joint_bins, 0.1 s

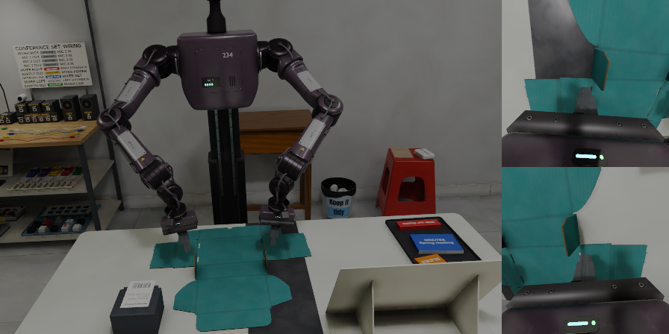R joints 49 32 -77 70 -62 -20 117, 483 -144 74, 0 16 -99, 0 -99 -16, 0. L joints 50 32 -79 70 -61 -19 117, 485 143 73, 0 -16 -99, 0 -99 16, 0. Torso joints 876. Base. Camera 1690 23 846, -92 4 -38, 7 100 -4

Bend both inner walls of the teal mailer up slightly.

123 140 128 141 128 125 129 1 123 141 128 142 129 124 129 0 128 128 128 128
